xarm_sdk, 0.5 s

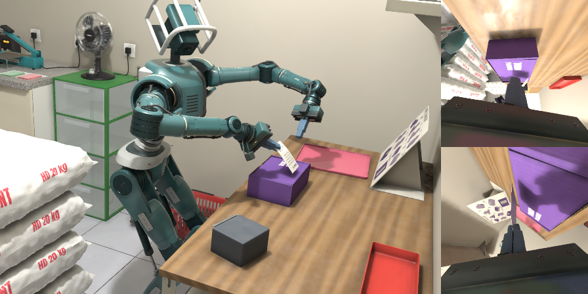R 476 -158 1016, 66 63 -41, -59 9 -80, 0. L 532 41 1009, -13 -67 -73, 92 -36 17, 0. Base. Camera 690 -1715 1569, -24 91 -34, 96 28 8
right.set_servo_cartesian([476.4, -158.3, 1015.6, -117.4, 25.7, -58.8])
right.set_gripper_position(3)
left.set_servo_cartesian([531.8, 41.3, 1009.2, 167.1, 41.8, 59.9])
left.set_gripper_position(0)
base.move(0.0, 0.0, 0.0)

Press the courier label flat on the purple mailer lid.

right.set_servo_cartesian([461.4, -151.7, 973.1, -128.1, 32.7, -64.1])
right.set_gripper_position(1)
left.set_servo_cartesian([533.4, -64.4, 978.5, 167.2, 41.8, 59.9])
left.set_gripper_position(8)
base.move(0.0, 0.1, 0.0)
